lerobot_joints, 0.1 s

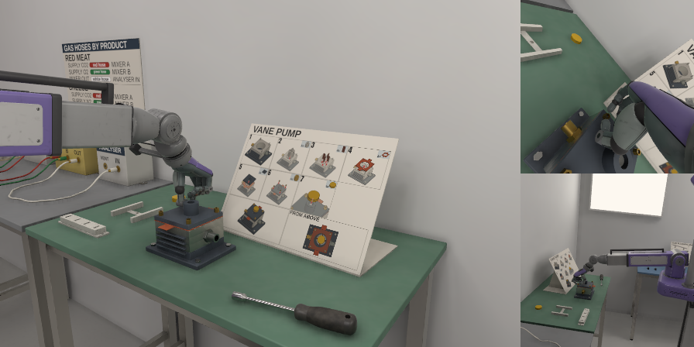R joints -11 82 121 6 -49 -15, 726 160 912, -3 -5 -100, 92 38 -5, 3, tips 18 32 104, 18 64 105, 6 36 87, -9 32 78, -18 32 70. Torso joints 699. Base. Camera 192 -652 1235, 67 70 -25, 72 -69 -1
{"j1.pos": -10.9, "j2.pos": 82.3, "j3.pos": 121.0, "j4.pos": 6.4, "j5.pos": -48.6, "j6.pos": -14.9, "grip.pos": 4, "thumb_x.pos": 17.5, "thumb_y.pos": 31.8, "thumb_z.pos": 103.9, "index_x.pos": 18.2, "index_y.pos": 64.2, "index_z.pos": 105.1, "middle_x.pos": 5.8, "middle_y.pos": 36.3, "middle_z.pos": 86.7, "ring_x.pos": -8.7, "ring_y.pos": 31.7, "ring_z.pos": 78.5, "little_x.pos": -18.2, "little_y.pos": 32.2, "little_z.pos": 70.4, "t1.pos": 699.5, "forward.pos": 0.0, "left.pos": 0.0, "turn_left.pos": 0.0}

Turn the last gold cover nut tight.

{"j1.pos": -6.7, "j2.pos": 83.1, "j3.pos": 160.9, "j4.pos": 26.4, "j5.pos": -61.9, "j6.pos": -55.6, "grip.pos": 4, "thumb_x.pos": 17.4, "thumb_y.pos": 31.0, "thumb_z.pos": 104.1, "index_x.pos": 18.8, "index_y.pos": 64.7, "index_z.pos": 105.1, "middle_x.pos": 5.7, "middle_y.pos": 36.4, "middle_z.pos": 86.9, "ring_x.pos": -8.6, "ring_y.pos": 31.2, "ring_z.pos": 77.9, "little_x.pos": -17.8, "little_y.pos": 32.3, "little_z.pos": 70.5, "t1.pos": 699.5, "forward.pos": -0.1, "left.pos": 0.0, "turn_left.pos": 0.0}
